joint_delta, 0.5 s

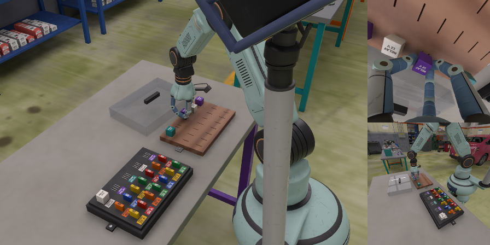R joints 27 28 107 5 40 -120, 414 -217 48, -1 0 -100, 0 100 0, 14, tips 0 -30 145, 4 5 145, -6 5 143. Torso joints 289. Base. Camera -170 766 904, 40 -68 -62, -86 -51 0

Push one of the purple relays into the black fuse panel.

R436409530486557576528t500540476i462474451m537477457 B500500500
